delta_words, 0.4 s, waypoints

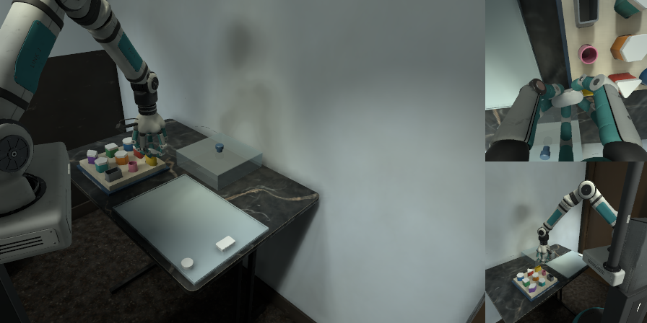R -296 595 1040, 1 100 0, 28 0 96, 29, tips 0 -19 146, 27 -10 145, 16 23 146, -11 16 146, -29 -10 146. Base. Camera 1455, 2 51 86, 100 -4 0

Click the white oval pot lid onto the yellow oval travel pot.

R left 22 down 15 away 48 tipaway 1 cw 10 close 15t500509495i489506495m494488495r506487493l513504494 B500500500
